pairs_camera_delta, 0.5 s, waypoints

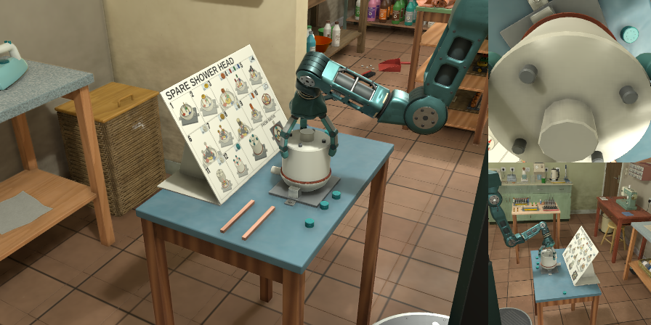R 163 -44 1398, 3 88 48, 3 48 -88, 120, tips 0 -69 153, 58 34 153, -59 34 153. Base. Camera 766, -2 -88 -48

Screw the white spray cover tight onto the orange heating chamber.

position x=+0 y=+0 z=+1 rotation rx=-0.2 ry=-7.2 rz=-4.0 grip=+5 thumb thumb_x=+0 thumb_y=-3 thumb_z=+0 index index_x=+2 index_y=+2 index_z=+0 middle middle_x=-2 middle_y=+2 middle_z=+0 | base forward=+1 left=+0 turn_left=+0.1
